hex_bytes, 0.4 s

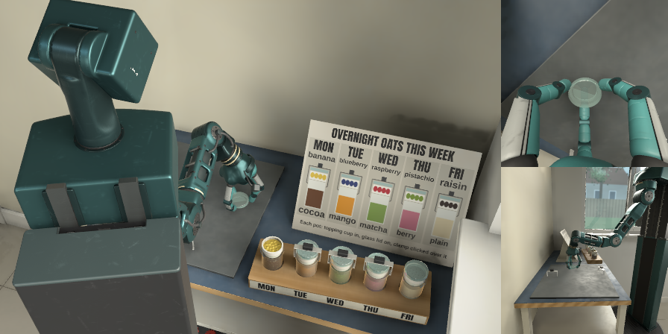R -58 1185 1093, 0 100 0, -100 0 -3, 49, tips 0 -33 153, 29 17 152, -28 16 152. Base. Camera 2012, -2 70 72, 100 2 0

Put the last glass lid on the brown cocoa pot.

89C7CB70D800800800C588008157F77E57F37F38147F37F2800800800
